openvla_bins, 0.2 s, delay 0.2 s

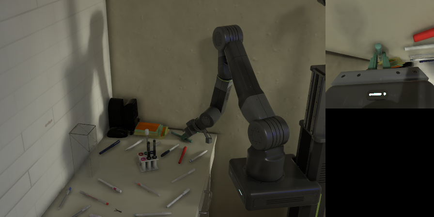R 107 141 1956, -49 45 75, -70 31 -64, 13. Base. Camera 977, -1 -90 -43

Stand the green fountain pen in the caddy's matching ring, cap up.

128 115 122 128 126 127 1 128 128 128
